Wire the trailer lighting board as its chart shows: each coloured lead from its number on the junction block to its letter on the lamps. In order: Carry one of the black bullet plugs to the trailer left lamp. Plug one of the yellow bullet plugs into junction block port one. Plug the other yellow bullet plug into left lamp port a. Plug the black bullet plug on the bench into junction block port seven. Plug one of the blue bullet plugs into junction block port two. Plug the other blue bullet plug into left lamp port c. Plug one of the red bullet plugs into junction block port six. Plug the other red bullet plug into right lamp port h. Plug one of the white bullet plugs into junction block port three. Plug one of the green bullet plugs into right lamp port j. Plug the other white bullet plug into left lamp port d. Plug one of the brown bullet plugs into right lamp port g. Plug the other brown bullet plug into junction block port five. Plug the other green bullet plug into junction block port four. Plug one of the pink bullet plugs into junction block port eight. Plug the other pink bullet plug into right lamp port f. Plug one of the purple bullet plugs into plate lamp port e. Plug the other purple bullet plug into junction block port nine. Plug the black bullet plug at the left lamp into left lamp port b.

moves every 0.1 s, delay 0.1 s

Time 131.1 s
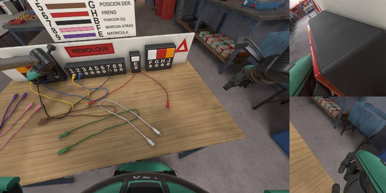C552 R587578327483597520577500564013t517527606i517567607m506544574r491540566l479539559e630531234 L361604361487597520599512505003t516466606i518442609m507455563r489456555l478458551e387531273 E500546

Lt500504500i500497500
Li500497500
Lt500501500r500500501
Lt501499500i500498500m500501505l500501501
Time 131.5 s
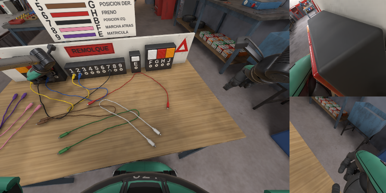C552 R587578327483597520577500564013t517527606i517567607m506544574r491540566l479539559e630531234 L362604361487597519599512505008t516470606i518439608m507455563r489456555l478458551e387531273 E500546

Li499499500m500501506r500502506l501502505
L500498499m500500506r500503507l500502504
L501496498m500500506
L502490495m500501505r500501504l500500502
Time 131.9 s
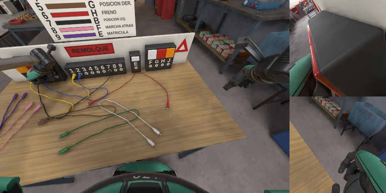C552 R587578327483597520577500564013t517527606i517567607m506544574r491540566l479539559e630531234 L362604361487597519599512505008t517469606i518437608m507456568r490458560l478460555e387531273 E500546

L504485493t501500500
L508481488r500500502
L515481483t501503501i500497500m500500501r500500502l501500502
L530482477t500504501i500496500
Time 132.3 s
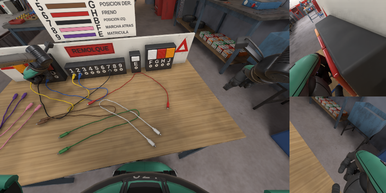C552 R587578327483597520577500564013t517527606i517567607m506544574r491540566l479539559e630531234 L363598358487597519599513505007t517469606i518437608m507457573r490460564l478460556e384529269 E500546

L544484473500498499500t500503500
L554489472500489499500l500500502e502494503
L556494475500478499500e512493519
L554498481501469499500e521495532
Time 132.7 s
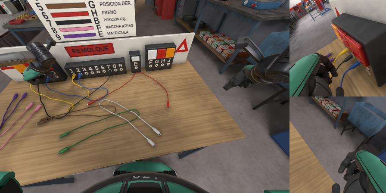C552 R587578327483597520577500564013t517527606i517567607m506544574r491540566l479539559e630531234 L378592348486597519599512510013t518473606i518433608m507457574r490460566l479460558e382527264 E500546

L548500485501464498500
L542502487501462498500e528499535
L538503488501461499500e529494531
L535503489502461499500e529491528
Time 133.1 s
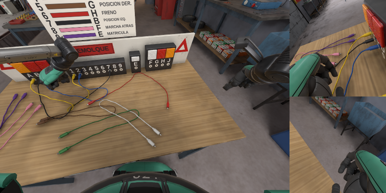C552 R587579327483597520577500564013t517527606i517567607m506544574r491540566l479539559e630531234 L397592341481597514585509553013t518473606i518433608m507457574r490460566l478460560e390526276 E500546

L533503491502461499500e527494524
L532504492502462500500e523500519
L531504492502462500500
L529506492503462500500
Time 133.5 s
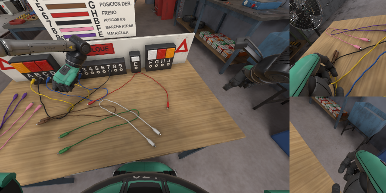C552 R587579327483597520577500564013t517527606i517567607m506544574r491540566l479539559e630531234 L410593337477597505547506588013t518473606i518433608m507457574r490460566l478460560e400524286 E500546

L528506492503461500500
L527507493502461501500
L527507493502461501500
L527508494502462501500
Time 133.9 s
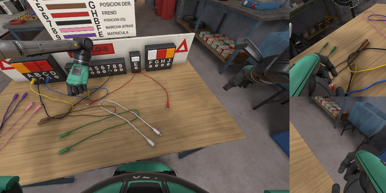C552 R587579327483597520577500564013t517527606i517567607m506544574r491540566l479539559e630531234 L423596333476597494490503599013t518473606i518433608m507457574r490460566l478460560e404529289 E500546

L525510494502463501500
L520510495502468501500e493505496
L515510496502475501500e493503496
L511509497501483501500e495502496
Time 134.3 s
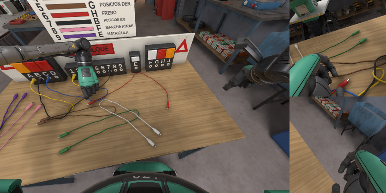C552 R587579327483597520577500564013t517527606i517567607m506544574r491540566l479539559e630531234 L431599331478597486450501586013t518473606i518433608m507457574r490460566l478460560e402531288 E500546

L507508498500489500500
L503505499
hold
hold
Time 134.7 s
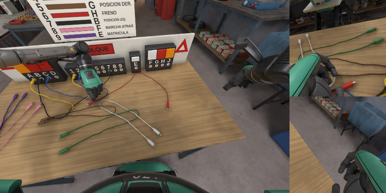C552 R587579327483597520577500564013t517527606i517567607m506544574r491540566l479539559e630531234 L434602330480596483436500576013t518473606i518433608m507457574r490460566l478460560e401532287 E500546

hold
L498513499502501498500
L496525498504502496500
L496527497
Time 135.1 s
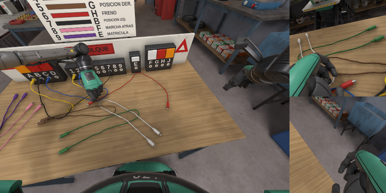C552 R587579327483597520577500564013t517527606i517567607m506544574r491540566l479539559e629531234 L434607330482597485436500577013t518473606i518433608m507457574r490460566l478460560e400534286 E500546

L498519498
L499512499
L500508499500501500500
L500504500
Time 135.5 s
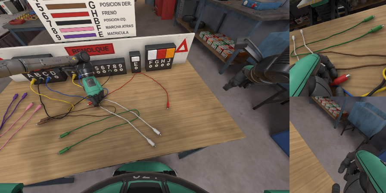C552 R587579327483597520577500564013t517527606i517567607m506544574r491540566l479539559e630531234 L433613329483598486437500578013t518473606i518433608m507457574r490460566l478460560e400536286 E500546

hold
Lt499501501
hold
Li499500499
Lt499496501i500505500
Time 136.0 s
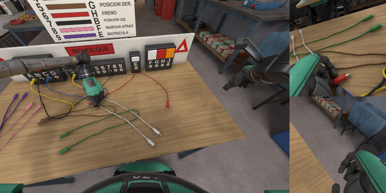C552 R587579327483597520577500564013t517527606i517567607m506544574r491540566l479539559e630531234 L433613329483598487437500578013t518473606i518433608m507457574r490460566l478460560e401537287 E500546

hold
hold
Lt499502500i500505500
Li501506500
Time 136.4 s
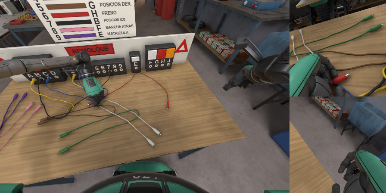C552 R587579327483597520577500564013t517527606i517567607m506544574r491540566l479539559e630531234 L433613329483598487437500578008t518470606i518437608m507457574r490460566l478460560e401536287 E500546

hold
L500501500i501506500
Li501506500
Li501506499
